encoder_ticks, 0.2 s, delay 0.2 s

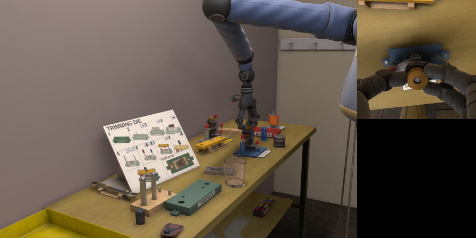R joints 102 -7 118 129 61 -7 -74, 451 -536 120, -2 -1 -100, -68 -73 2, 23, tips 0 -24 158, 15 21 160, -15 21 160. Torso joints 874. Base. Camera 791 1246 573, 0 -98 -22, -100 1 -3
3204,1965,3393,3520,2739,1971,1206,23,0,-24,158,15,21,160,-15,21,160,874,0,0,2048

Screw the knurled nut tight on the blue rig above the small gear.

3230,1988,3418,3514,2712,1989,1716,8,0,-19,156,15,16,158,-15,16,158,875,0,0,2048
